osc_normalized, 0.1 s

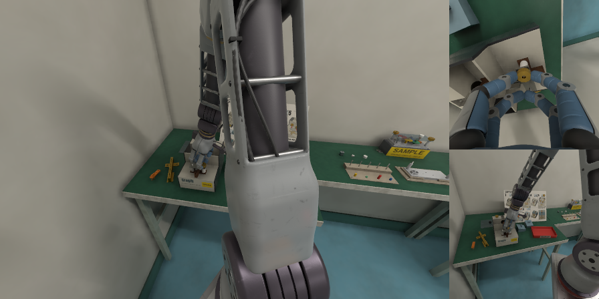R 689 -224 927, 28 7 -96, -24 97 0, 18, tips 18 -17 146, 18 17 147, -18 6 143, -18 -7 143. Base. Head -50 37. Camera 270 123 1388, 51 -62 -60, -77 -64 0

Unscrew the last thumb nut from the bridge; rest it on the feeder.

[-0.001, -0.010, 0.000, 0.000, 0.000, -0.070, 0.95, 0.000, -0.031, 0.012, -0.006, 0.050, 0.019, 0.000, 0.012, 0.007, 0.000, -0.012, 0.007, 0.000, 0.000, 0.000, 0.000, 0.000]
